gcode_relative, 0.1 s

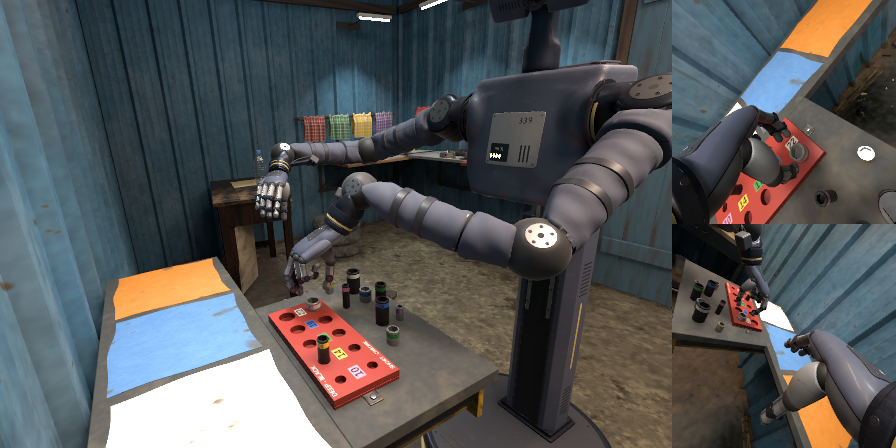R 527 -407 952, 20 28 -94, 53 77 34, 96, tips 15 -12 123, 21 106 124, 4 106 125, -13 107 122, -28 104 102. L 574 -114 871, 0 0 -100, -94 34 0, 40, tips 15 -19 124, 24 -74 125, 6 -74 125, -10 -41 67, -21 -39 60. Base. Camera 850 501 1207, -46 -84 -29, -87 50 -5

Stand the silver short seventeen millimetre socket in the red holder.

T2 G91 G1 X-6.6 Y15.0 Z3.5 A0.0 B0.0 C0.0 S36.0
